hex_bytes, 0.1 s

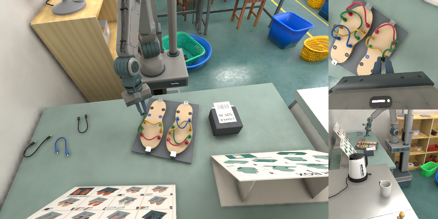R -139 588 399, 11 96 -24, -90 0 -43, 10. Camera 1516, -6 82 57, 100 8 0

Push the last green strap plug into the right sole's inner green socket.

80F7788327AB8DC8DFFF2
